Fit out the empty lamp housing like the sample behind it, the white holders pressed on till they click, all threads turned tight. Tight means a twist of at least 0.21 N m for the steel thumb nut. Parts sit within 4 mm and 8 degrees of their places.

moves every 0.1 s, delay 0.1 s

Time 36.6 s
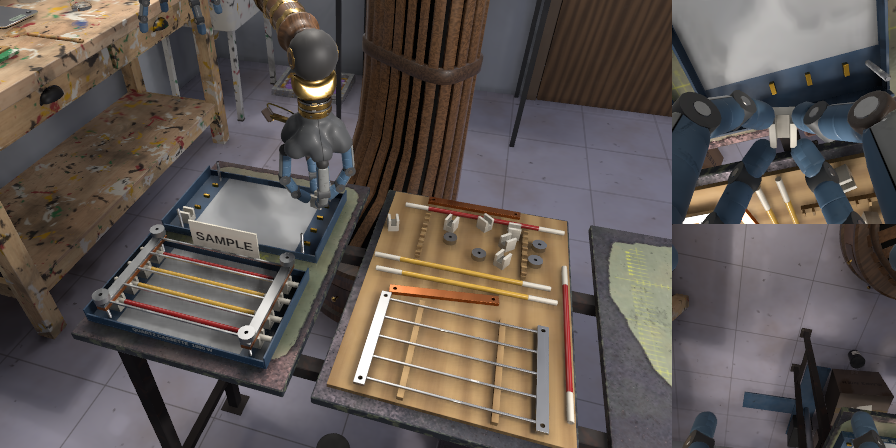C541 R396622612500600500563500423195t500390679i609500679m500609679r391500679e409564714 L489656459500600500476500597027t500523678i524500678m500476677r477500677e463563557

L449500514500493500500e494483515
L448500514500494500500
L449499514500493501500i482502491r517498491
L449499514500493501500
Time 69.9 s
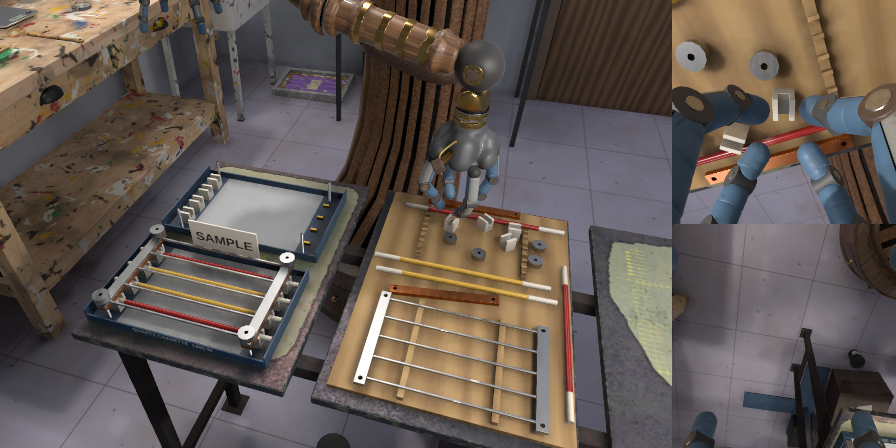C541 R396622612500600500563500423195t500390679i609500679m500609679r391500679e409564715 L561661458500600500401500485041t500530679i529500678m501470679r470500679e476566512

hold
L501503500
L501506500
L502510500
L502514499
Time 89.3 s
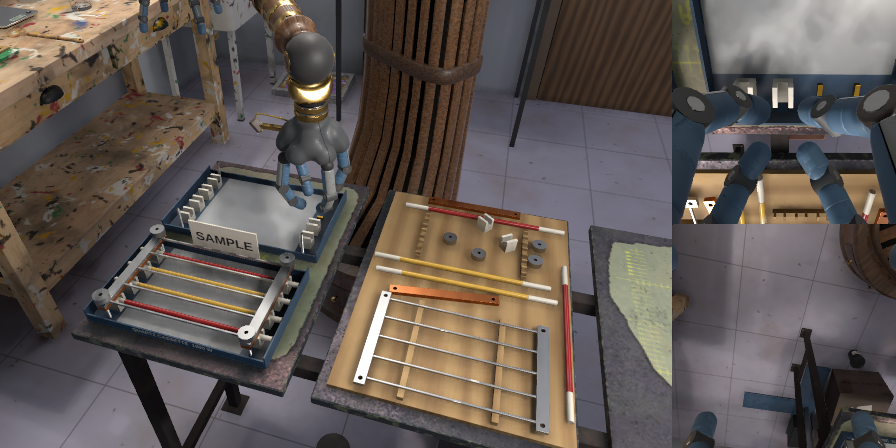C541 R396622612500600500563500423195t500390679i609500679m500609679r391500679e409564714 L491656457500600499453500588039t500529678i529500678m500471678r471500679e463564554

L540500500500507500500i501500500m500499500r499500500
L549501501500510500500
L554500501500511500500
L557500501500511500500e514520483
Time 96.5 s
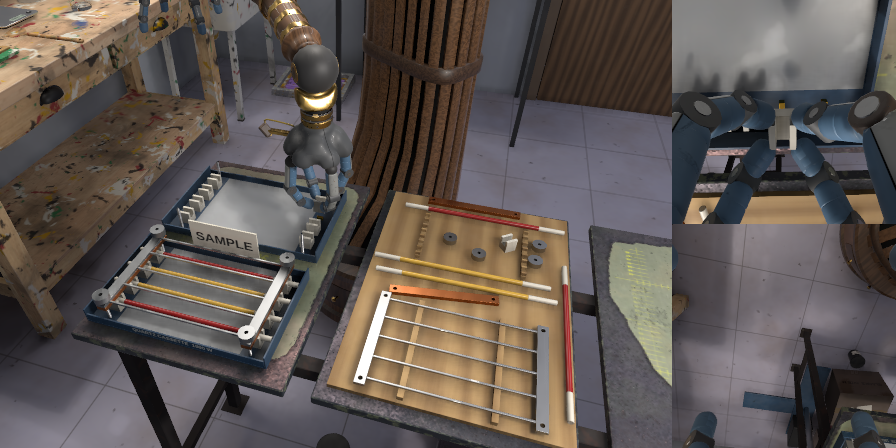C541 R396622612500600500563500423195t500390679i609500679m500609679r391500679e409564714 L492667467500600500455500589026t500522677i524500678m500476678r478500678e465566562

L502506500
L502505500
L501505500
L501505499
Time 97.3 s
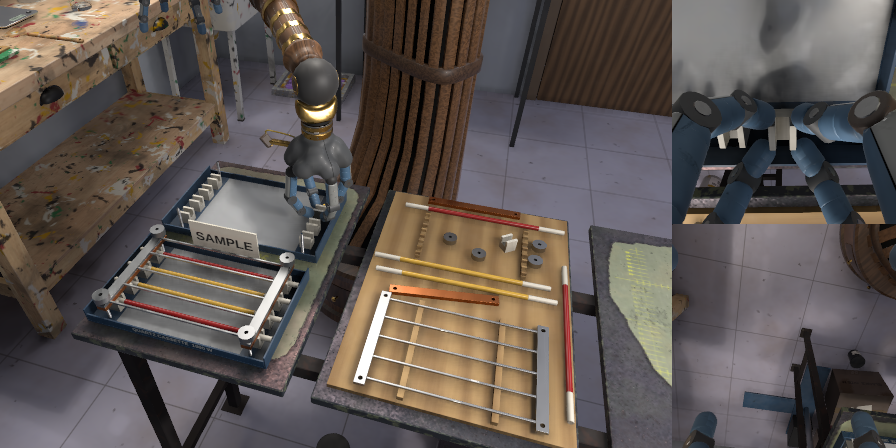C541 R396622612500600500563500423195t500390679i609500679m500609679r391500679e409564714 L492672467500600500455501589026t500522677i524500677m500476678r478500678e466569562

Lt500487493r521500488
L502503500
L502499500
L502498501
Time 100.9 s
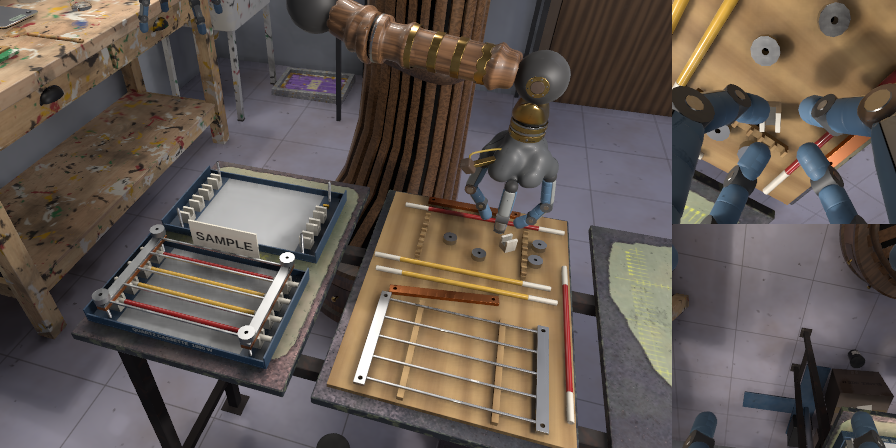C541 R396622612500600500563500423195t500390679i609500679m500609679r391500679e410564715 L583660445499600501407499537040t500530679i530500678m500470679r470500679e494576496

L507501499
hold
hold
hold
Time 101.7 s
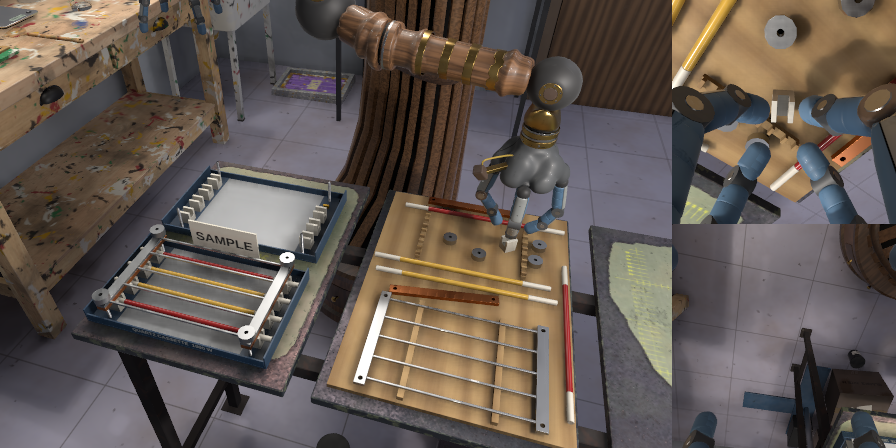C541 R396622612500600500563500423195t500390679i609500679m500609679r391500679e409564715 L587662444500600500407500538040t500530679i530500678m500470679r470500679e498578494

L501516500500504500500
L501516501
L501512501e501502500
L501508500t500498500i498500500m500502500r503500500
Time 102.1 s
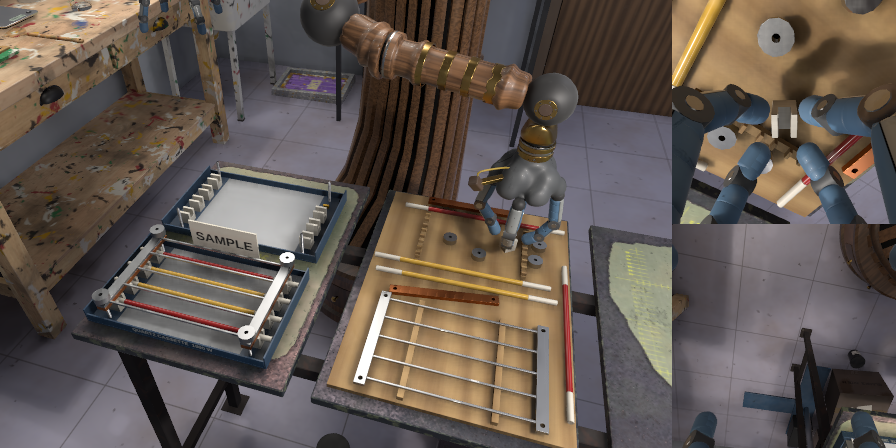C541 R396622612500600500563500423195t500390679i609500679m500609679r391500679e409564715 L587669443500600500410500543040t500530679i530500678m500470679r470500679e499582496

L500504500t500495500i496500500m500504500r505500500
L500502500m500505500
L501501500t500495500i496500500m500505500r504500500
Lt500497499i496500498m500504498r505500498
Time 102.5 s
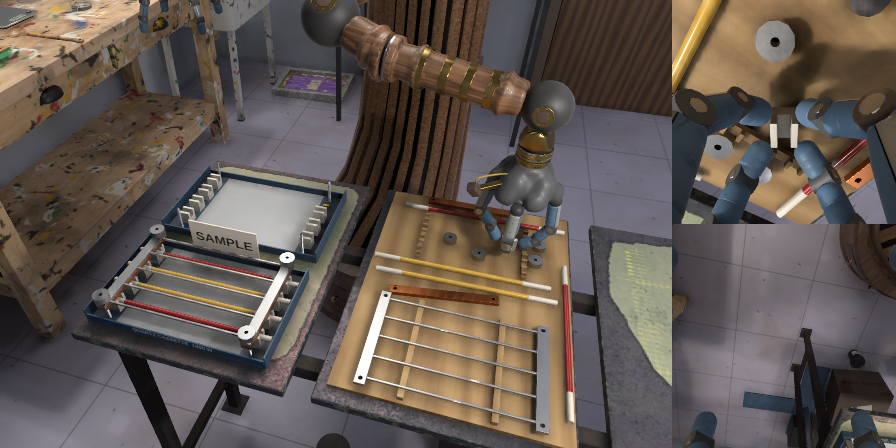C541 R396622612500600500563500423195t500390679i609500679m500609679r391500679e409564715 L587671443500600500410500543033t500526679i527500678m500473679r474500679e499582496

Lt500490495i486500493m500514493r515500492
Lt500485491i478500488m499522487r523500487
L501499500t500487493i481500490m499520489r521500489
L501496500t500487493i481500490r520500489
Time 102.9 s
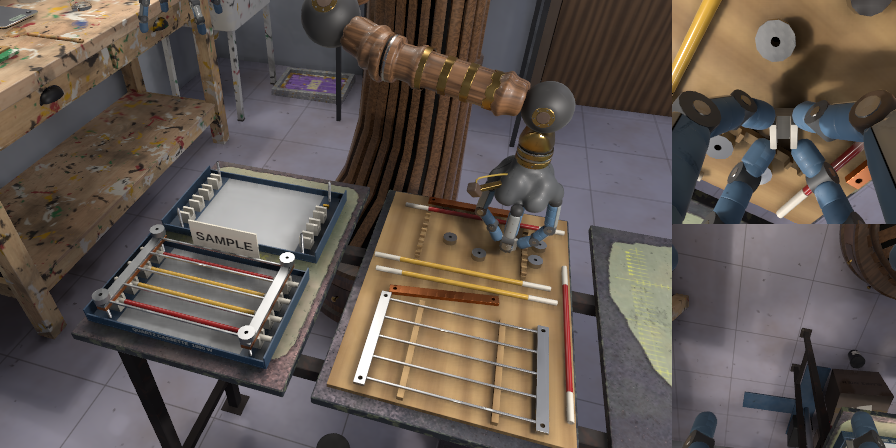C541 R396622612500600500563500423195t500390679i609500679m500609679r391500679e409564715 L587672443500600500409500543027t500523678i523500677m501477678r477500678e500582496

L501491500i480500489m499520489r521500488
L500483501
L499476501
L497474502500501500500
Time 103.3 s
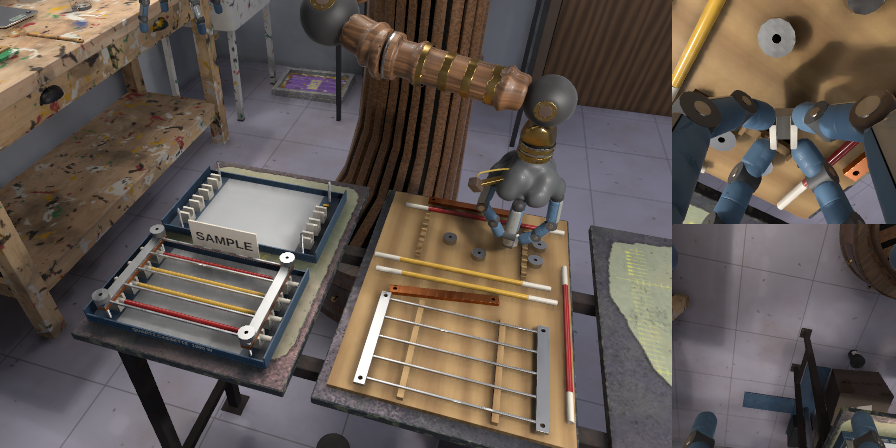C541 R396622612500600500563500423195t500390679i609500679m500609679r391500679e409564715 L587667443500600500409500543026t500523678i523500677m501477677r477500678e499581496

L492475504500503500500
L482481507500504500500t500485492i478500488m499522487r523500487
L473488511501504501500e477490518
L464494515501505500500e473490526
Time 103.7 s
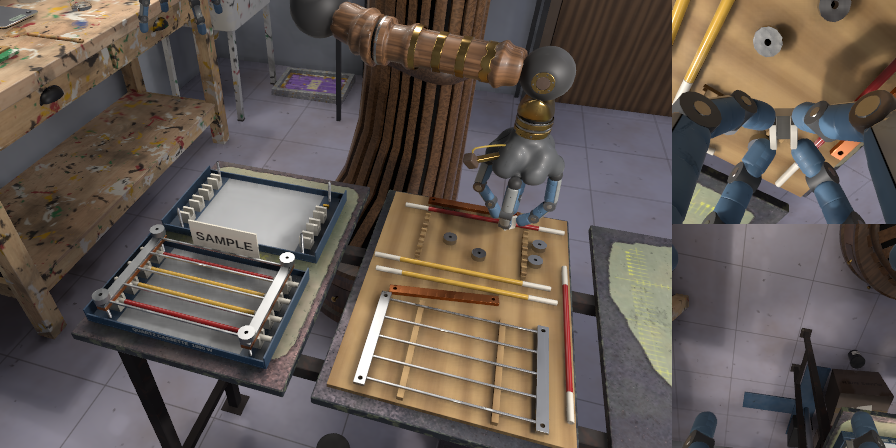C541 R396622612500600500563500423195t500390679i609500679m500609679r391500679e409564715 L582657445500600499411500546026t500523678i523500677m500477677r477500678e493578498

L457498517500506500500e469491536
L453500517500508500500
L453500518501510500500
L454500518501511501500
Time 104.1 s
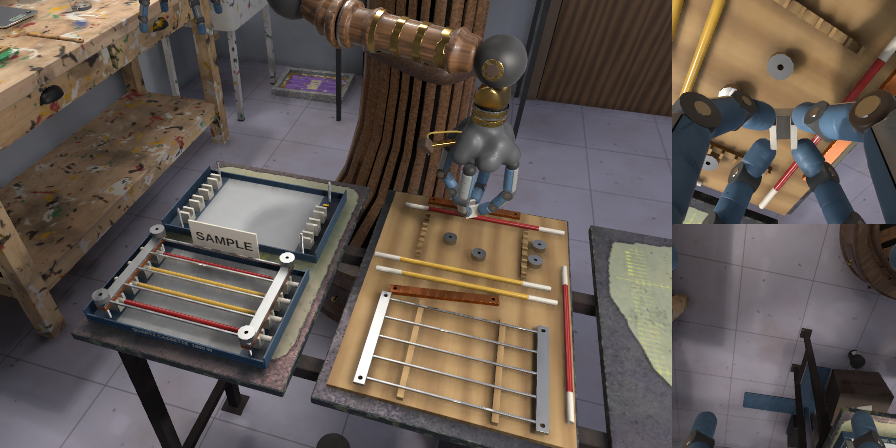C541 R396622612500600500563500423195t500390679i609500679m500609679r391500679e409564714 L564656451500600499416501554026t500523678i523500677m500477677r477500678e481574513

L454500517501511501500
L454500517501511500500e480489542
L454500518500512500500e482488542
L454500518500512501500
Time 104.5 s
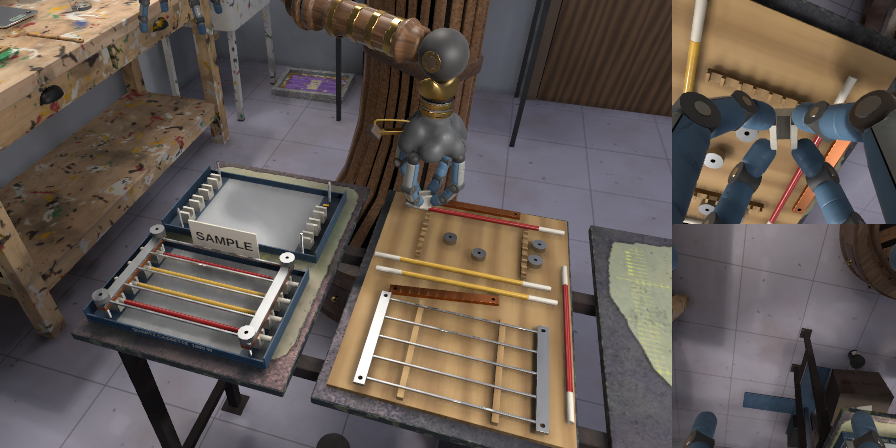C541 R396622612500600500563500423195t500390679i609500679m500609679r391500679e409564715 L543656459501600500426501567026t500523678i523500677m500477677r477500678e471571532

L454500517501511501500
L454500517501511501500
L454500517500511500500
L454500517500509500500
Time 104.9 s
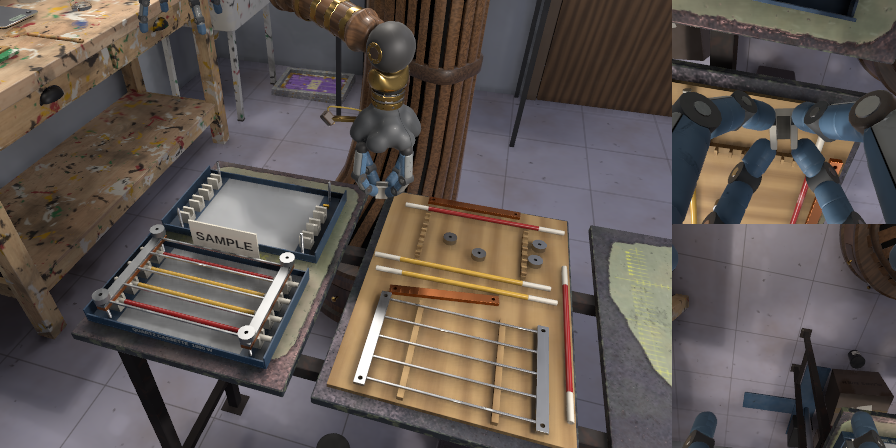C541 R396622612500600500563500423195t500390679i609500679m500609679r391500679e409564714 L519656468500600500441500581026t500523678i523500677m500477677r477500678e464565556

L455500517501507501500i479501488m499522488r523499487
L461500515501505501500
L470500512500504501500e497488521
L479500508500504501500
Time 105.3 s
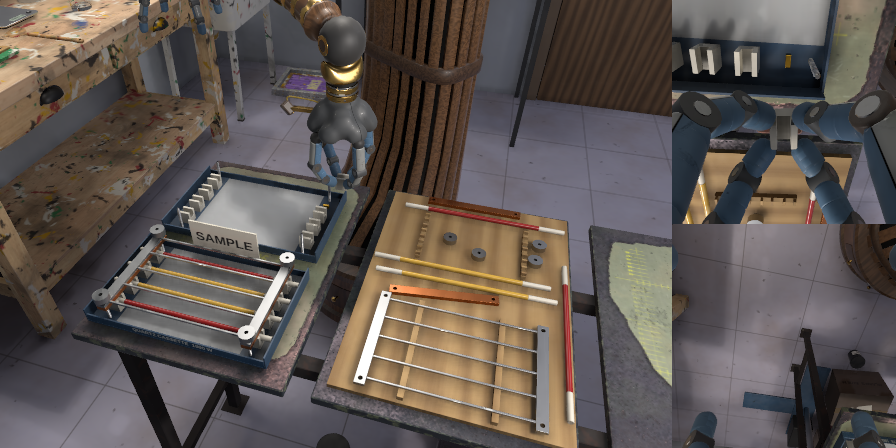C541 R396622612500600500563500423195t500390679i609500679m500609679r391500679e409564714 L502656474500600500449500586026t500523678i523500677m500477677r477500678e462561566

L488500504500504501500
L496500502
hold
hold
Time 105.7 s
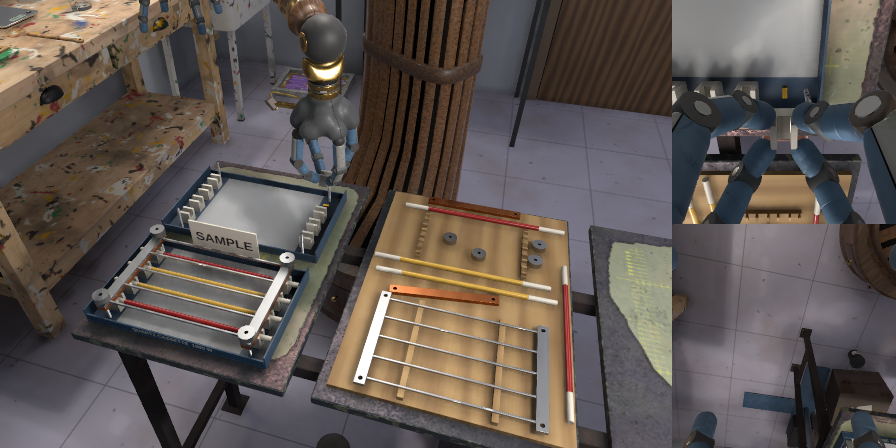C541 R396622612500600500563500423195t500390679i609500679m500609679r391500679e409564714 L495656476500600500453500588026t500523678i523500677m500477677r477500678e462559571

L501500500500500500500
hold
hold
L502501500
L502504500500501500500
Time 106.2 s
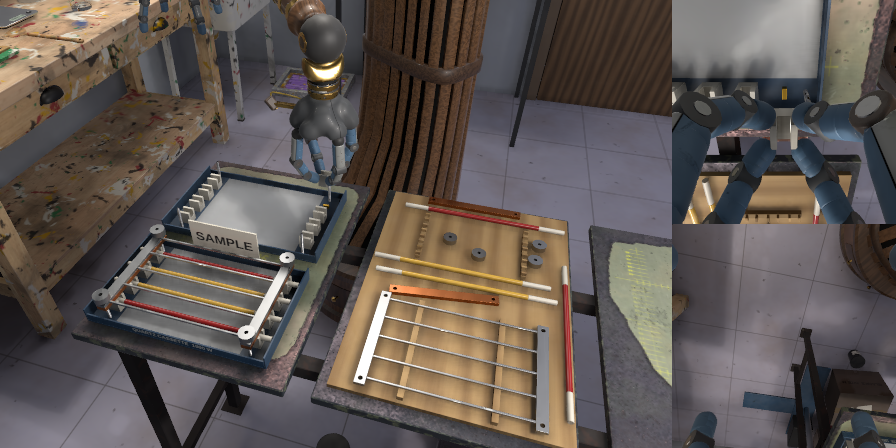C541 R396622612500600500563500423195t500390679i609500679m500609679r391500679e409564714 L495656476500600500453500588026t500523678i523500677m500477677r477500678e462559571

L502509500
L501513501500501500500
L501518501
L502521500
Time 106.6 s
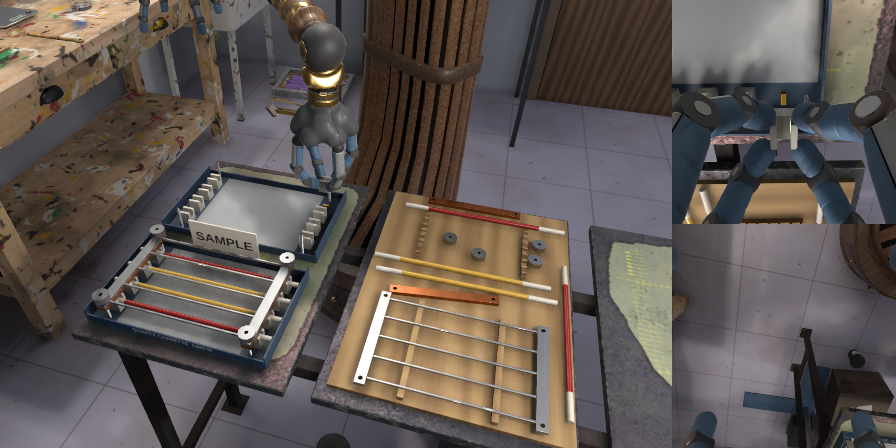C541 R396622612500600500563500423195t500390679i609500679m500609679r391500679e409564714 L495661477500600500454500589026t500523678i523500677m500477677r477500678e463561571

L501519500
L502515500
L501510500
L501506500
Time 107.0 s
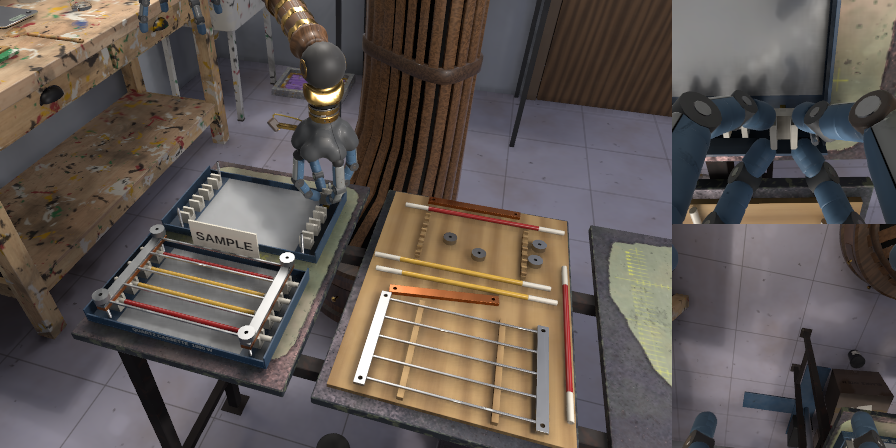C541 R396622612500600500563500423195t500390679i609500679m500609679r391500679e409564714 L496669477500600500454500589026t500523678i523500677m500477677r477500678e465566570

L501504500
L501505500
L502506500
L502506500
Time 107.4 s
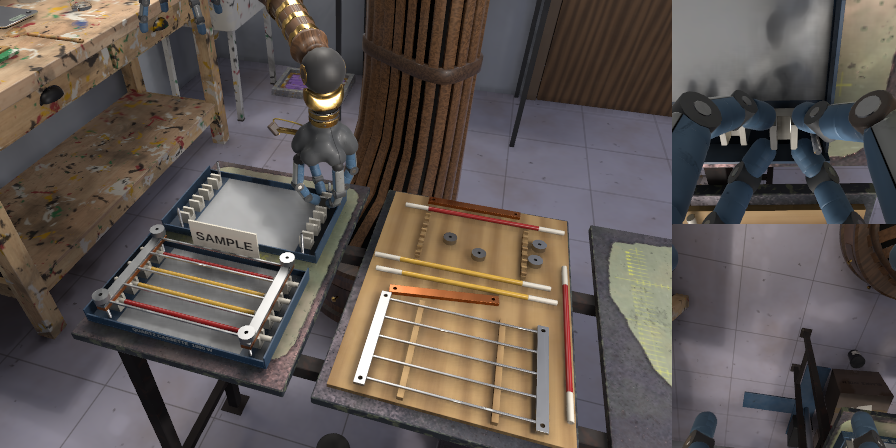C541 R396622612500600500563500423195t500390679i609500679m500609679r391500679e409564714 L495671477500600500454500589026t500523677i523500677m500477677r477500678e466567570

L502509500
L501512500
L501510500
Lt500485492i477500487m500523487r524500487
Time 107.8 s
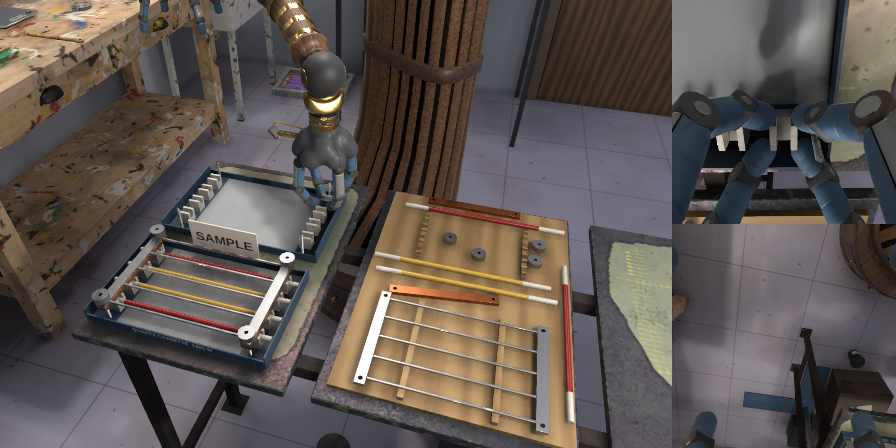C541 R396622612500600500563500423195t500390679i609500679m500609679r391500679e409564714 L495673477500600500454500589026t500522677i523500677m501477677r477500677e466568570

L502503500
L502499501t500485491m499524486r524500486
L502498501
hold
hold
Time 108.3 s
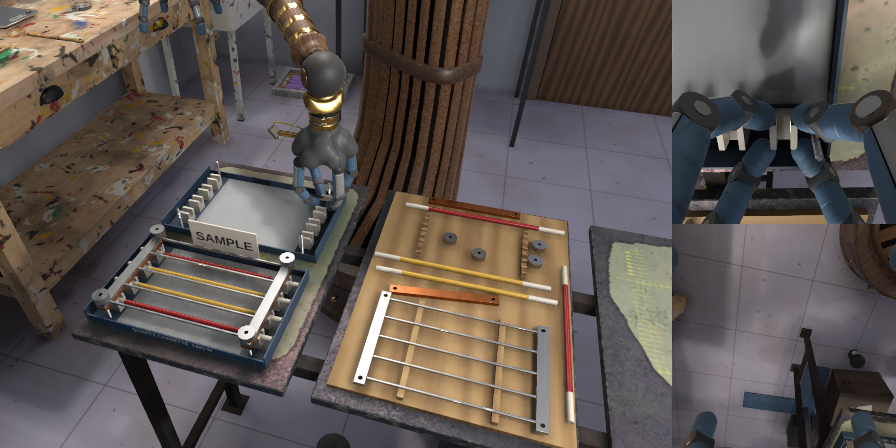C541 R396623612500600500563500423195t500390679i609500679m500609679r391500679e409564714 L495672477500600500454500589026t500523677i523500677m501477677r477500677e466568570

L502499500t500488494i482500490m499519490r519500490
L502500500t500496498i493500497m500507497r507500497
L502499500t500501500i501500500m500499500r499500500
L502498500t500501500i501500500m500499500r499500500
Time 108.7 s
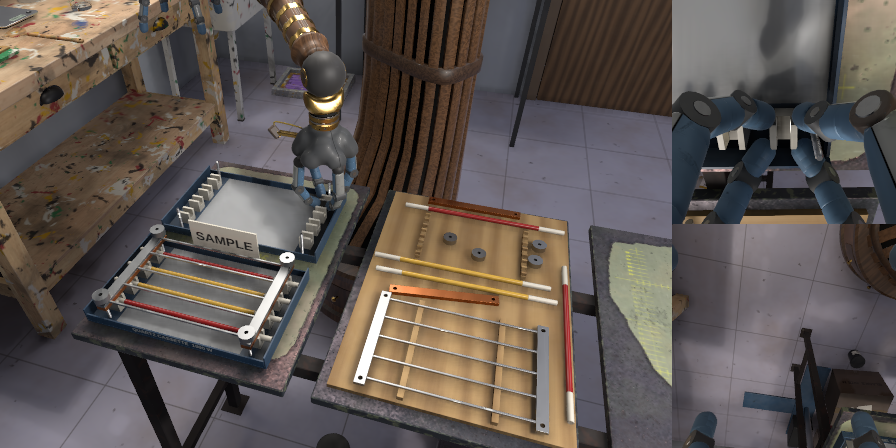C541 R396622612500600500563500423195t500390679i609500679m500609679r391500679e409564714 L495672477500600500454500589027t500523678i524500677m501477678r477500678e466568570

L501495500t500501500i501500500m500499500r498500500e497495499
L501490500t500502499i501500499m500498499r498500499e495492499
L501482500i501500499
L501476500t500502500m500498500r498500500
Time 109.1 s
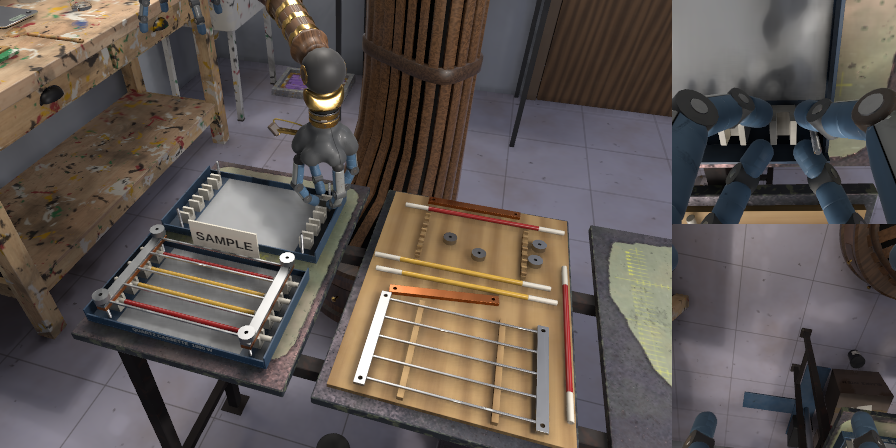C541 R396622612500600500563500423195t500390679i609500679m500609679r391500679e409564714 L495670477500600500454500589031t500525678i526500678m501474678r475500678e465566570

L501472500t500502501i503500501m499497501r497500501
L502474499t500501502i501500502m499499502r499500502
L505481497t500498501i498500501m499502501r502500501
L510488493t500496501i497500501m500504501r504500501
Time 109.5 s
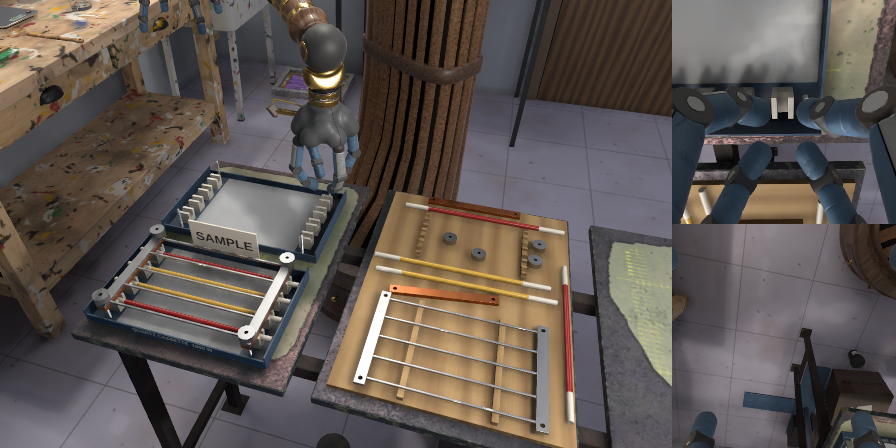C541 R396622612500600500563500423195t500390679i609500679m500609679r391500679e409564714 L495659477500600500454500589037t500528678i528500678m500472678r472500678e463561571

L517494487t500498500i498500500m500502500r501500500
L525498480t500493497i490500496m500510496r510500496
L534500474500499500500t500498500i498500500m500502500r502500500
L540500469t500496498i494500497m500507497r506500497e506513456
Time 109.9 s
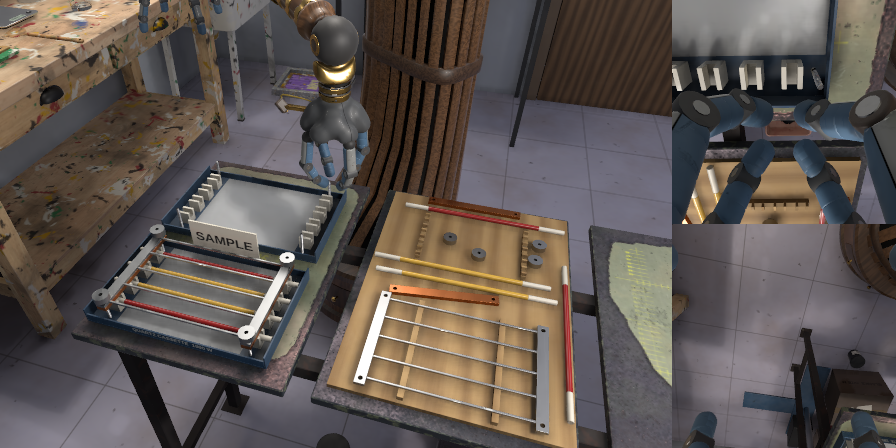C541 R396622612500600500563500423195t500390679i609500679m500609679r391500679e409564714 L502656471500600500454500589027t500523678i524500678m500476678r476500678e463563565

L545500465t500491496i488500494m500513494r513500494e509513450
L547500463t500502501i502500501m500498501r498500501e513515448
L548500463i506500504e517516448
L548500463e519514449
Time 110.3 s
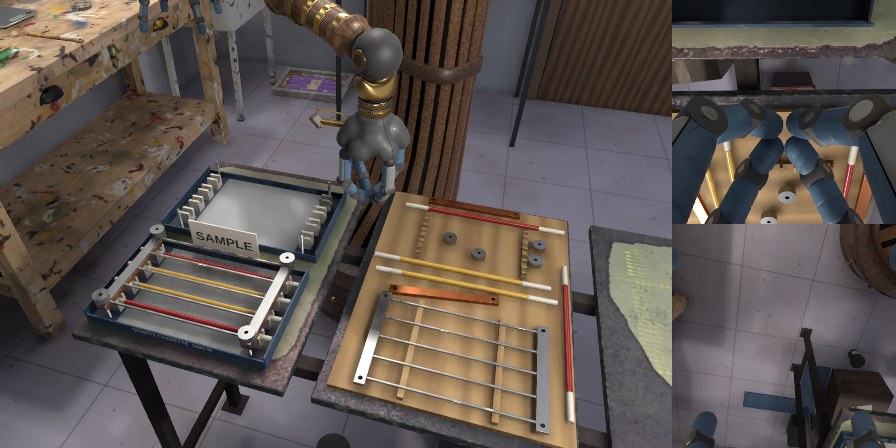C541 R396622612500600500563500423195t500390679i609500679m500609679r391500679e409564715 L523656455500600500453500589016t500519677i518500676m500483676r483500676e469571538

L548501463499499500500r496500502
L548503463
L545505464
L542507467e527508457
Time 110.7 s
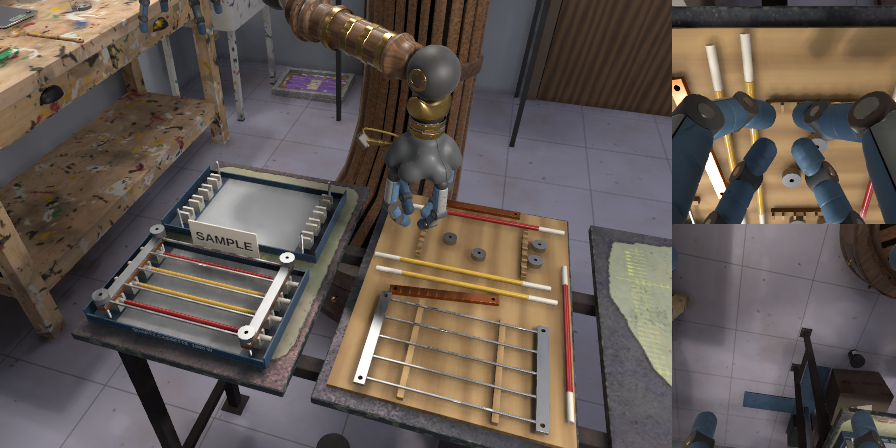C541 R396622612500600500563500423195t500390679i609500679m500609679r391500679e410564715 L541656441500600500453500588026t500523679i523500679m500477678r477500679e477575521

L536508472499499500500e524505465
L528508478e520504474
L519506486
L511503492
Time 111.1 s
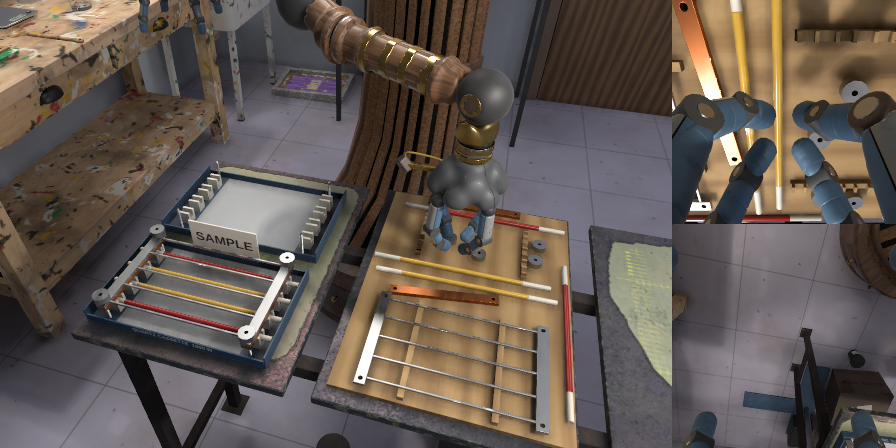C541 R396622612500600500563500423195t500390679i609500679m500609679r391500679e410564715 L558660427500600501452499588026t500523679i523500679m500477678r477500679e490578503

L505501496
L502500499
hold
hold
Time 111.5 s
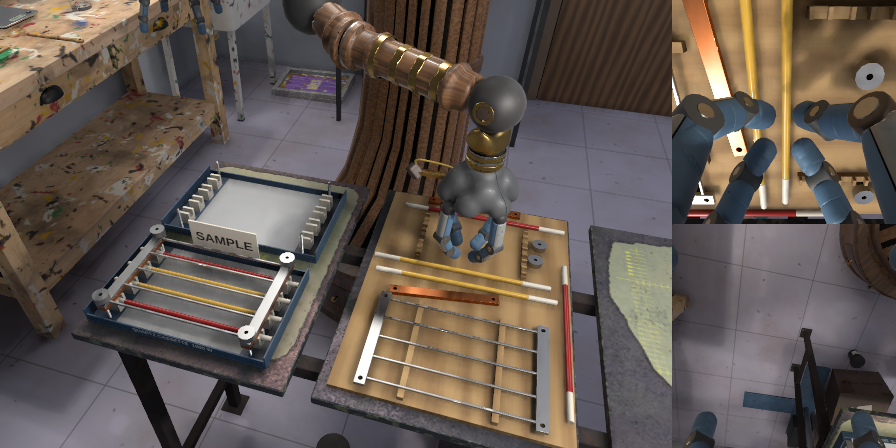C541 R396622612500600500563500423195t500390679i609500679m500609679r391500679e410564715 L560661426500600500452500588026t500523679i523500679m500477678r477500679e491578502

L501502501
L501505501
L500510501
L501514500
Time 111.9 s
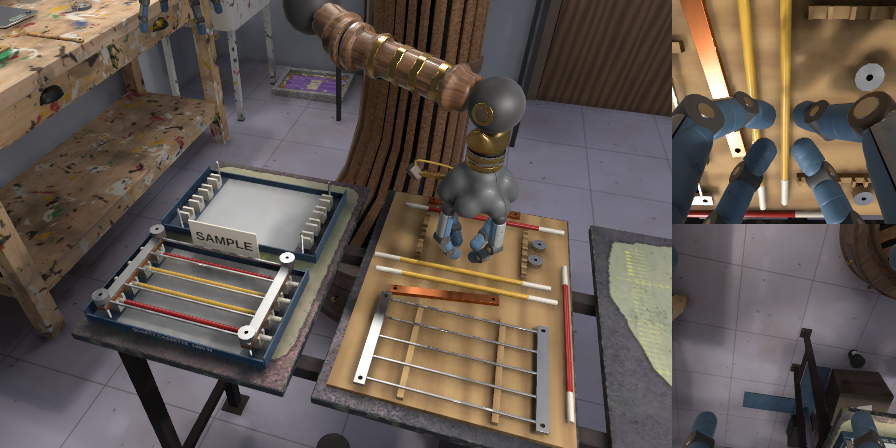C541 R396622612500600500563500423195t500390679i609500679m500609679r391500679e409564715 L560662426500600500452500588026t500523679i523500679m500477678r477500679e491579502

L501518500
L501521500
L501520500
L501516501
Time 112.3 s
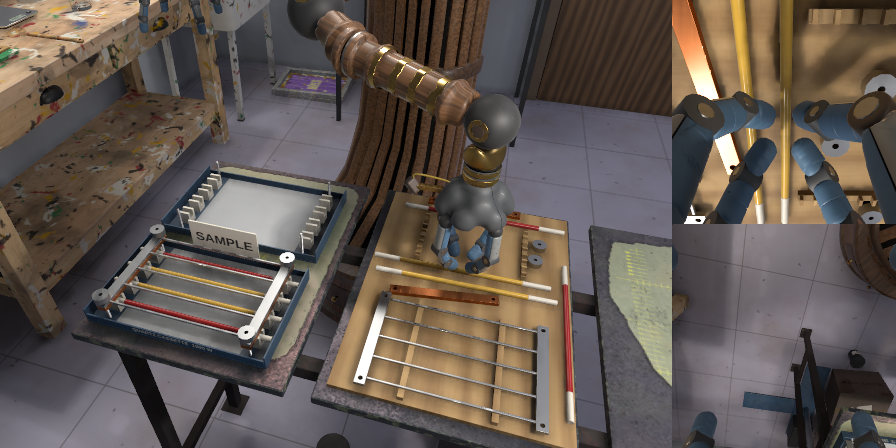C541 R396622612500600500563500423195t500390679i609500679m500609679r391500679e409564715 L560671426500600500452500588026t500523679i523500679m500477678r477500679e494583504

L501510501e501501499
L501506500t500497500i497500500m500502500r503500500
L500504500t500495500i495500500m500504500r505500500
L501503500t500495500i495500500r505500500
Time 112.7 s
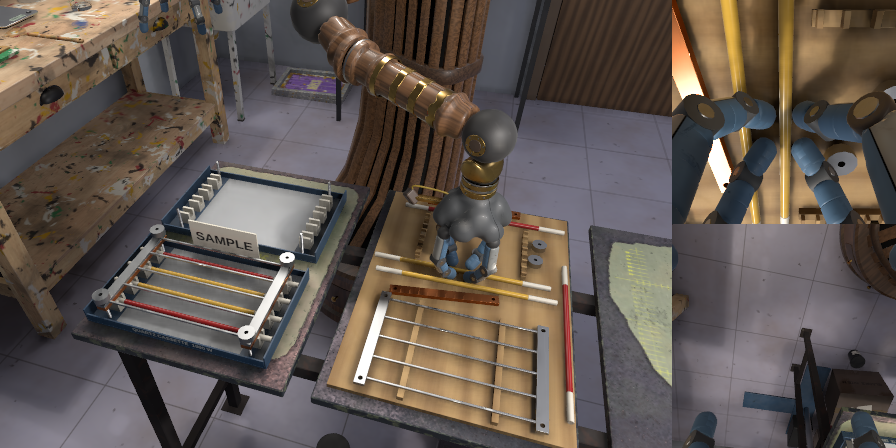C541 R396622612500600500563500423195t500390679i609500679m500609679r391500679e409564715 L560675426500600500452500588026t500523679i522500679m500477679r477500679e494583503

Lt500495500i495500500m500504500r505500500
Lt500496500i496500500m500504500r504500500
Lt500499499i499500499m500501499r501500499
Lt500496497i493500496m500506496r507500496
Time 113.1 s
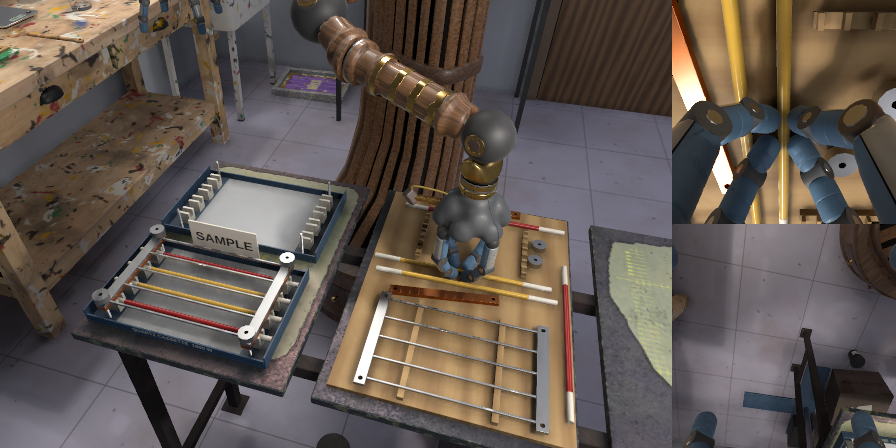C541 R396622612500600500563500423195t500390679i609500679m500609679r391500679e409564715 L560675426500600500452500588015t500517679i517500679m500482679r483500679e494583503

Lt500497498i494500497m500504497r505500497
L502503501t500499500i499500500m500501500r501500500
L502503501t500501501i502500501m500498502r498500501
Lt500503501i503501501m500497502r497500501
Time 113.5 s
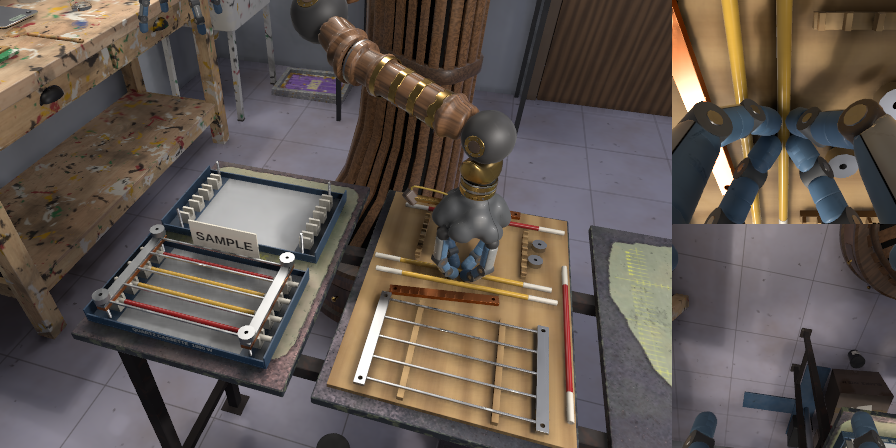C541 R396622612500600500563500423195t500390679i609500679m500609679r391500679e409564715 L560675426500600500452500588013t500516678i516499678m501484677r484501678e494583504

L502502500t500504501i504501501m499496501r496500501
L502498500t500504501i504501501m499496501r495500501
L502494501t500507501i507500501m499492501r492499501
L501485501m500495500r495499500
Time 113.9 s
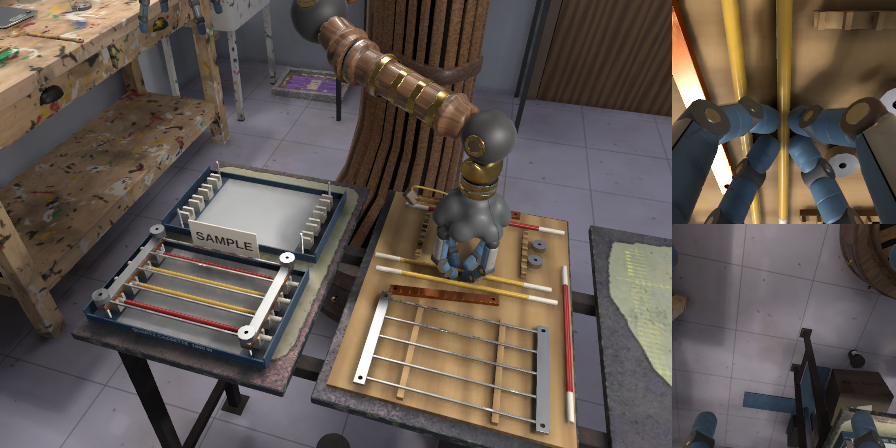C541 R396622612500600500563500423195t500390679i609500679m500609679r391500679e409564715 L560675426500600500452500588019t500519679i519500679m500480679r481501679e494583504

L501478500t500503500i503500500m500498500
L501475500
L501476501
L501482500
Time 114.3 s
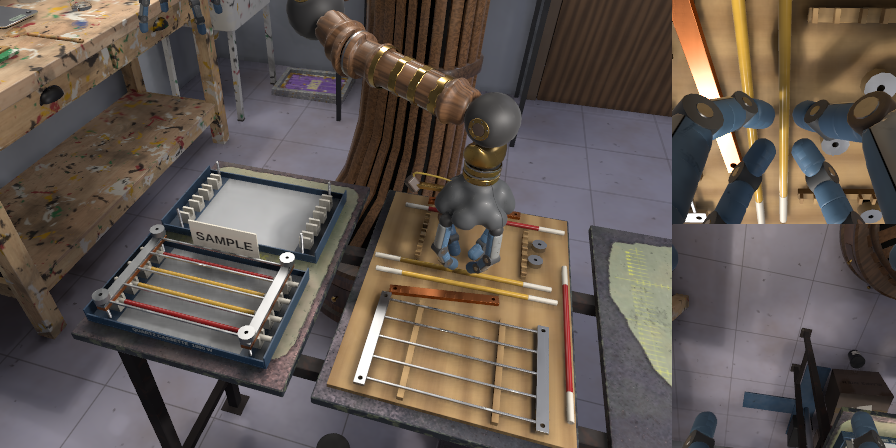C541 R396622612500600500563500423195t500390679i609500679m500609679r391500679e409564715 L560666426500600500452500588028t500524679i524500679m500476679r476500679e492581503

L501489500e497493496
L501495500
hold
hold
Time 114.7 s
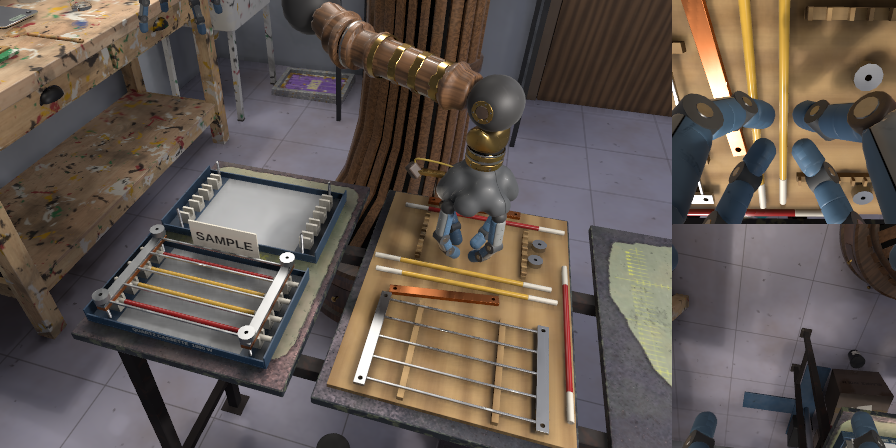C541 R396622612500600500563500423195t500390679i609500679m500609679r391500679e409564715 L560661426500600500452500588028t500524679i524500679m500476679r476500679e491578502

L505500497500496500500
L509500493500490500500
L516500486500483500500
L522500479500475500500
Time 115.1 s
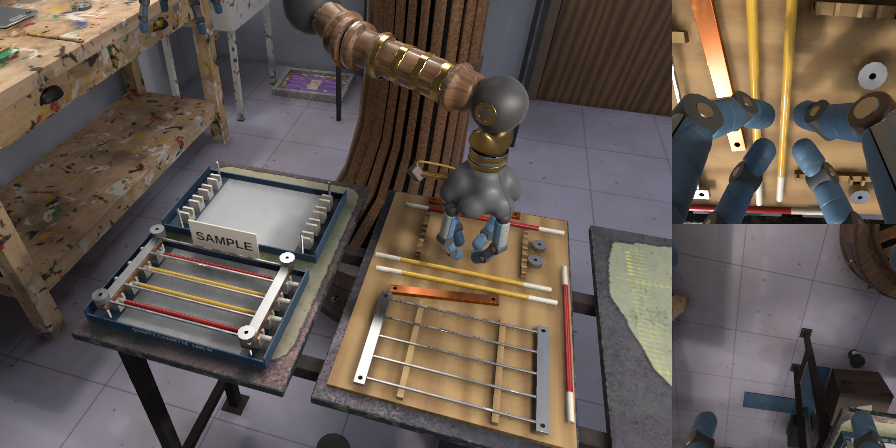C541 R396622612500600500563500423195t500390679i609500679m500609679r391500679e409564715 L561661425500600500446500584027t500524679i524500679m500476679r476500679e492578500

L529500472500466500500e521481460
L536500467500459500500e528477455
L540500463500457500500e536478454
L542500461499456500500e541481457
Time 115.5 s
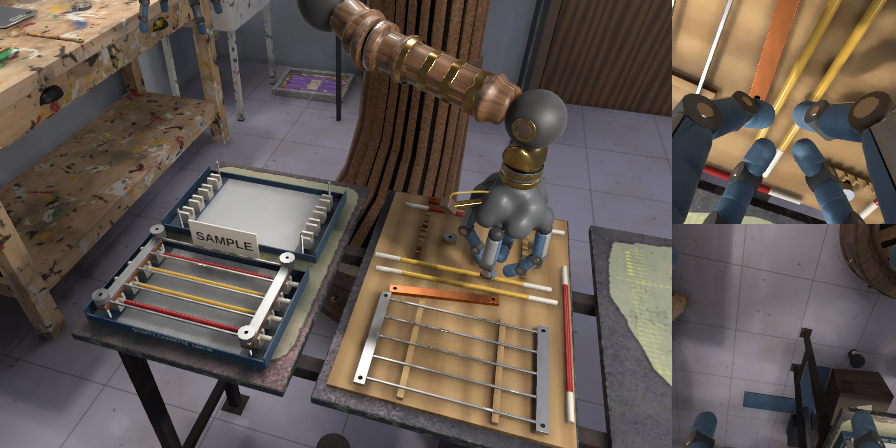C541 R396622612500600500563500423195t500390679i609500679m500609679r391500679e410564715 L573661413500600501413500549027t500524679i524500679m500476679r476500679e501570484

L541499462499456500500e542483462
L538498465499457499500e542485467
L532498471499463499500e537488475
L525499477498471499500e529491483
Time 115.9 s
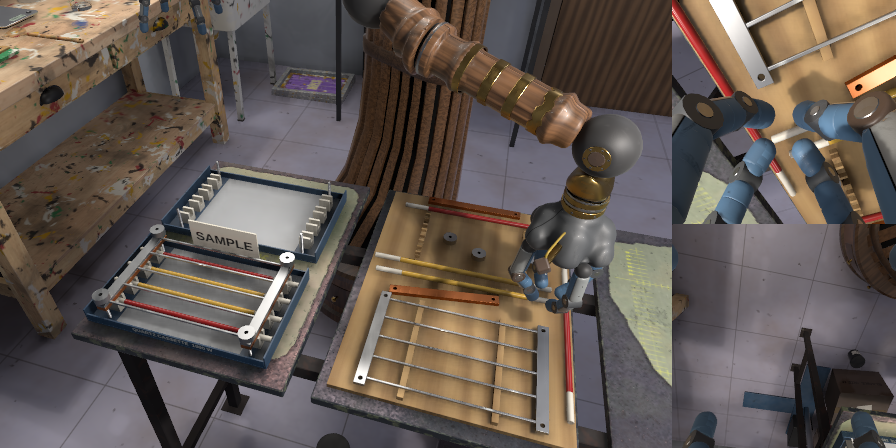C541 R396622612500600500563500423195t500390679i609500679m500609679r391500679e410564715 L593661395500600501403500478027t500524679i524500679m500476679r476500679e524561464

L516499485499480500500
L509499492499488500500
L505499497499494500500
hold
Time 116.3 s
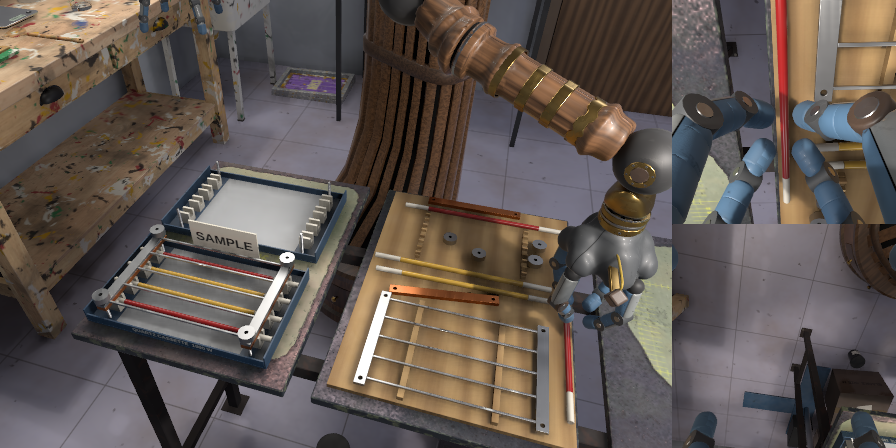C541 R396622612500600500563500423195t500390679i609500679m500609679r391500679e409564715 L599661389500600501412500452027t500524679i524500679m500476679r476500679e532559460

hold
hold
hold
hold
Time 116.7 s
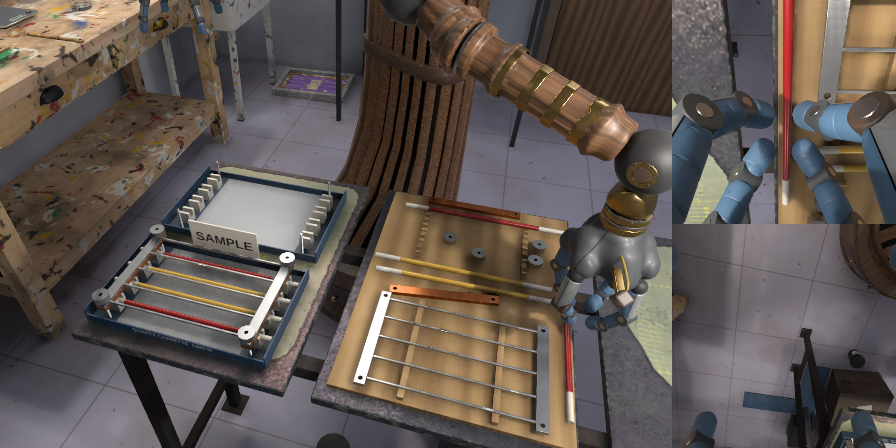C541 R396622612500600500563500423195t500390679i609500679m500609679r391500679e409564715 L599661389500600500413500452027t500524679i524500679m500476679r476500679e531559460

L499498502
hold
hold
hold
L500502501
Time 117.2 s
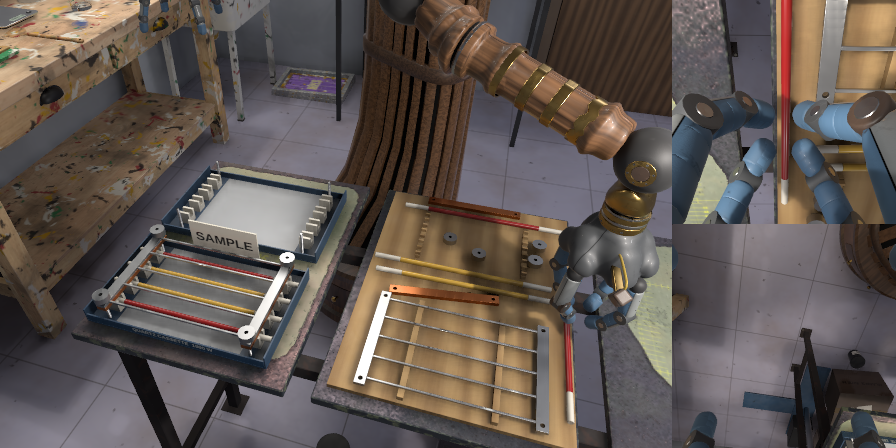C541 R396622612500600500563500423195t500390679i609500679m500609679r391500679e409564715 L599661389500600500412500452027t500524679i524500679m500476679r476500679e531559461

L500504501
L501508501
L501513501
L501518501
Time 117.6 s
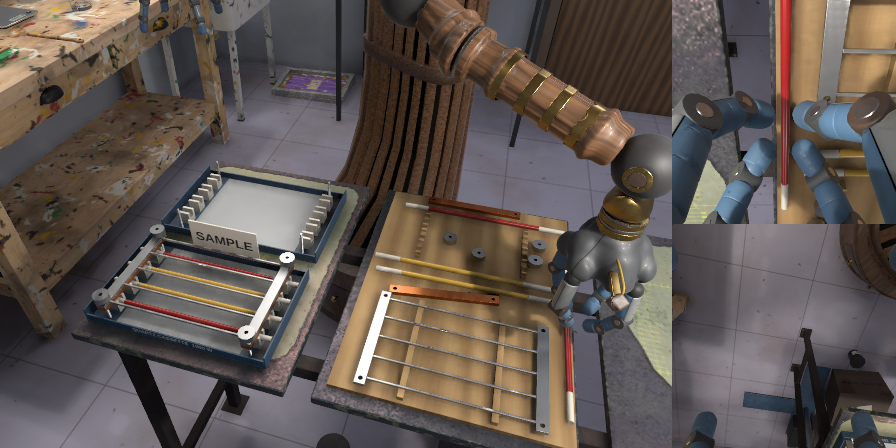C541 R396622612500600500563500423195t500390679i609500679m500609679r391500679e409564715 L599664389500600500412500452027t500524679i524500679m500476679r476500679e532560461

L500521501
L500519501
L500515501
L501509501499500499500
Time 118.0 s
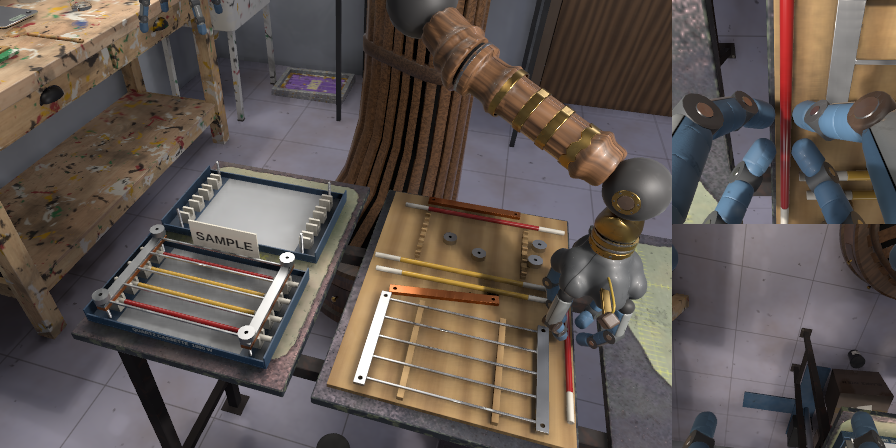C541 R396622612500600500563500423195t500390679i609500679m500609679r391500679e409564715 L599673389500600501412500452027t500524679i524500679m500476679r476500679e536565462

L500505501t500497500i497500500m500503500r502500500
L500502502t500495500i495500500m500505500r505500500
L501501502t500495500i494500500m500505500
Lt500495500i494500500m500506500r505500500
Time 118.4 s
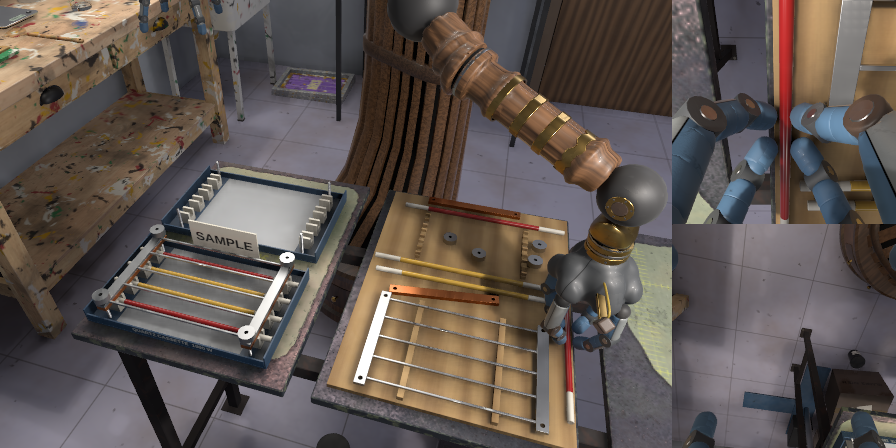C541 R396622612500600500563500423195t500390679i609500679m500609679r391500679e409564715 L599675389500600500412500452021t500520679i521500679m500480679r479500679e536566463

L501502501t500496500i495500500m500501500r505500500
Lt500495497i491500495m500508495r507500496
Lt500487491i478501485m500523485r520500487
L501501502t500483488i471501479m499529480r525500482
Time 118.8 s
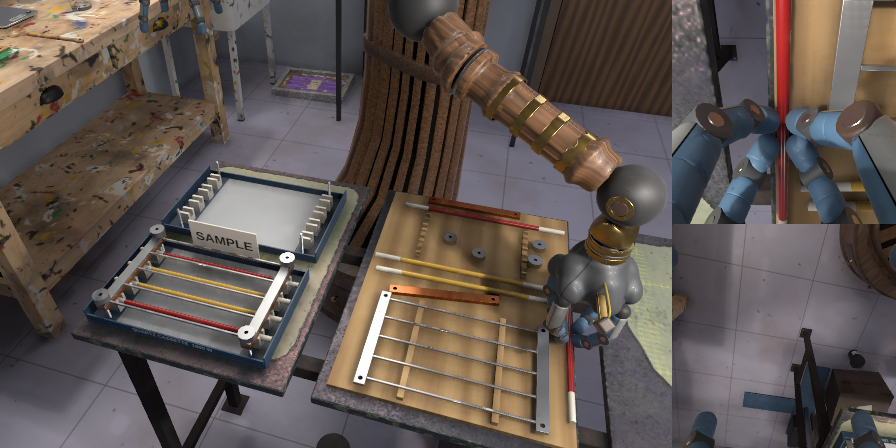C541 R396622612500600500563500423195t500390679i609500679m500609679r391500679e409564715 L599675389500600500412500452012t500515678i516498679m501483678r485500677e536566463

L500498502t500487492i477503484m498520487r517499489e500496497
L500496502i479503486m497519488r518497488e499495498
L500493501
L500492501i479504487
